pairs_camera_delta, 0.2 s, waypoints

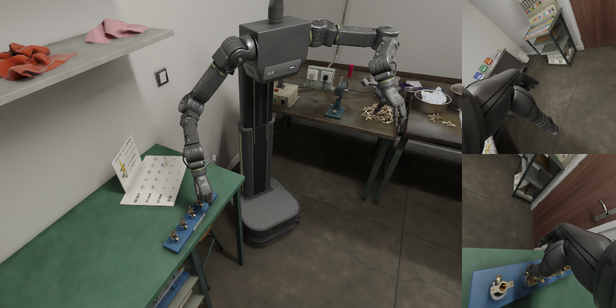R -96 184 1032, -3 73 68, 40 63 -66, 26, tips 12 13 105, 13 66 105, 5 36 62, -8 34 55, -18 33 50. L 611 -143 1001, 6 77 64, -44 -55 71, 81, tips 13 10 103, 18 -89 104, 3 -90 105, -11 -90 102, -24 -88 86. Base. Camera 880, -6 -77 -64

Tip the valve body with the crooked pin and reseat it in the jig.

R: position x=-5 y=-29 z=+14 rotation rx=-1.1 ry=+17.1 rz=+14.8 grip=+1 thumb thumb_x=+0 thumb_y=+0 thumb_z=+0 index index_x=+0 index_y=+0 index_z=+0 ring ring_x=+0 ring_y=+0 ring_z=+0 little little_x=+0 little_y=+0 little_z=+0 | L: position x=+1 y=+0 z=+0 rotation rx=-0.1 ry=+0.0 rz=+0.0 | base forward=+0 left=+0 turn_left=+0.0
